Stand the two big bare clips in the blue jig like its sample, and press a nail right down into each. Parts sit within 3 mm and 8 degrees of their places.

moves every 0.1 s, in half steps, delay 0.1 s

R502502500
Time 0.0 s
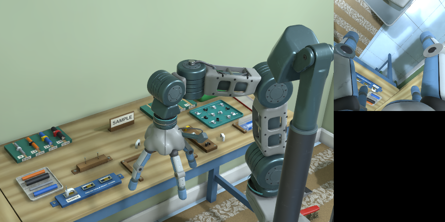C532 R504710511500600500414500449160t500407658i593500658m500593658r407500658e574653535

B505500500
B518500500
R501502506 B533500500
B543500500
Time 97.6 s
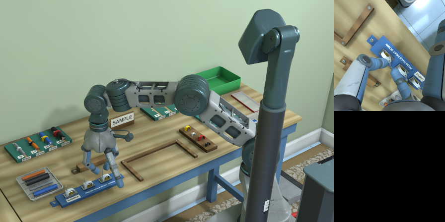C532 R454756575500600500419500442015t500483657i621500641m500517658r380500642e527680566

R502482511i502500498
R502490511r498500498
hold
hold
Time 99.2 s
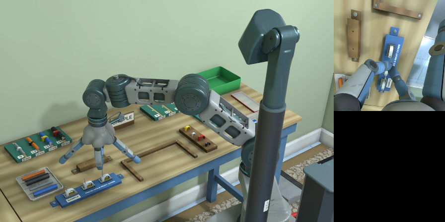C532 R453751574500600500510500400000t500493658i620500641m500509658r380500641e527679565

R500502498500444500500m500494497
R500504498500452500500t500503498m500495497r504500503
R500504500500462500500i499500501
R502502500500472500500
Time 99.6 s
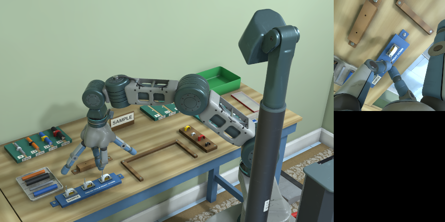C532 R453751573500600500548500412000t500493658i620500642m500509658r384500644e527679565

R502502502500480500500t500503498i499500501r502500502
Ri499500501r503500502
Ri499500501r503500502
Ri499500501
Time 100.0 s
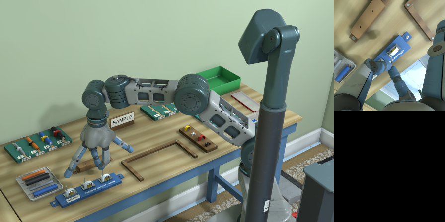C532 R453751573500600500558500419000t500493658i618500643m500509658r387500647e526678565

Rt500503498i499500501
hold
R509502506
R515502509t500503498
R511506508m500496497
R503512505t500502498
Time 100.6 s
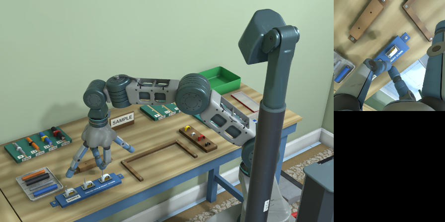C532 R454751574500600501558500418000t500493657i617500644m500508658r388500648e528678565

R502516502
R504516503t500502499
R504516503e483518491
R502516502t500506498m500493497
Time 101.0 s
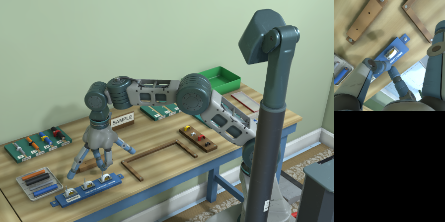C532 R454753574500600500558500418000t500493657i617500644m500508656r388500648e528678565

R501518504t500506498i501500499r498500499
R501522506t500506498i502500498m500493497r497500498
R501526506m500493497r497500498
R501524506t500505498
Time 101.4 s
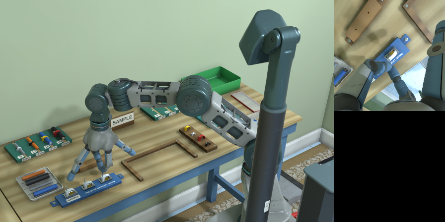C532 R454754574500600501558501418000t500495657i617500644m500507656r387500647e528680565

R503528505r498500498
R503530505
Rt500506497m500493497
hold
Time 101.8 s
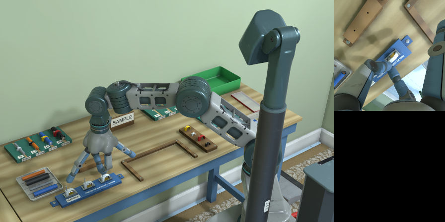C532 R454757575499600501558501418000t500495657i619500643m500506656r384500645e527681565

hold
R503522505
R503524507
R503526507
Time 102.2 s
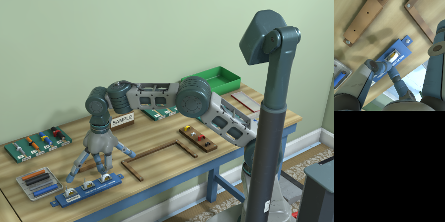C532 R454757575499600501558501418000t500495657i619500643m500506656r384500644e527681565

R503528507
R503528505
R503528505498500498500
hold
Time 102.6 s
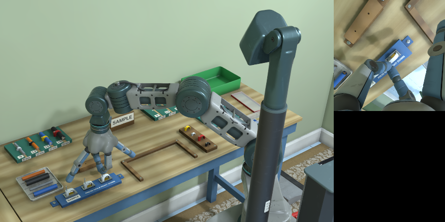C532 R454757575499600501558501418000t500494657i619500643m500506656r384500644e527681566

hold
R506506503i501500499
R504484503t500494500i502500498m500506501r498500499
R498464502t500473503i504500497m500527503r495500496
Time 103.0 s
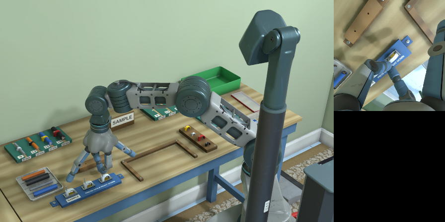C532 R454757575500600500558500418000t500494658i619500642m500506656r384500644e527681566

R491448496t500459502i504500496m500540502r493500495
R481450492t500466499m500533500r494500495
R472456489t500481497m500522498
R466464486m500510499
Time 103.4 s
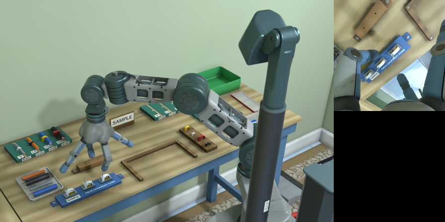C532 R451746574500600500558500418069t500454659i623500639m500542658r377500639e526678565

R468470486
R474478489
R481486492e460502476
R490494498
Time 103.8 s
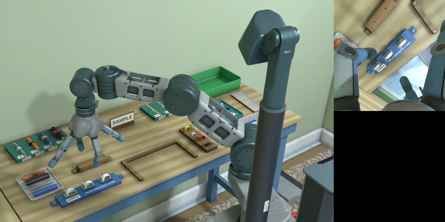C532 R444739570500600500558500418079t500451657i624500639m500549658r376500638e519678563

hold
hold
hold
hold
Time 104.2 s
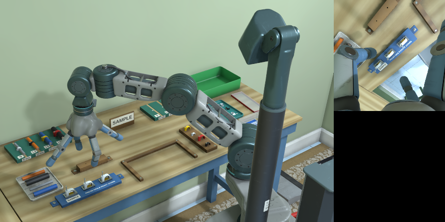C532 R443739570500600500558500418079t500451657i624500639m500549658r376500638e518677563

hold
hold
hold
hold
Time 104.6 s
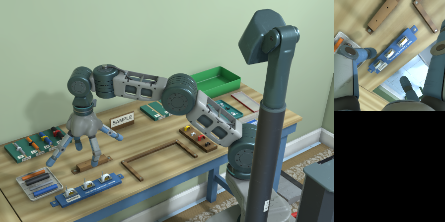C532 R443739570500600500558500418079t500451657i624500639m500549658r376500638e518677563

hold
hold
hold
hold
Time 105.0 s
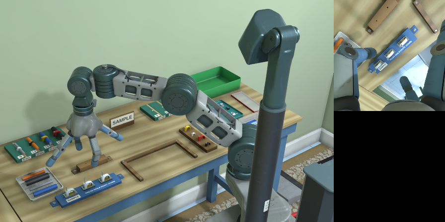C532 R443739570500600500558500418079t500451657i624500639m500549658r376500638e518677563

done
